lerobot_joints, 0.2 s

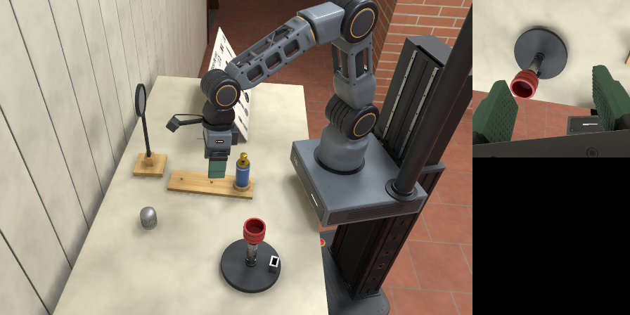R joints -15 11 104 8 58 15, 480 140 1124, 9 15 -98, -5 -99 -16, 75. Torso joints 556. Base. Camera 596 815 1753, -18 -73 -66, -98 21 4
{"j1.pos": -15.4, "j2.pos": 11.4, "j3.pos": 103.7, "j4.pos": 8.4, "j5.pos": 57.6, "j6.pos": 14.5, "grip.pos": 79, "t1.pos": 555.6, "forward.pos": 0.0, "left.pos": 0.0, "turn_left.pos": 0.0}

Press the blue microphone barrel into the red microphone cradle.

{"j1.pos": -8.0, "j2.pos": 13.0, "j3.pos": 100.3, "j4.pos": 11.5, "j5.pos": 58.8, "j6.pos": -1.3, "grip.pos": 79, "t1.pos": 555.6, "forward.pos": 0.1, "left.pos": 0.0, "turn_left.pos": 0.0}
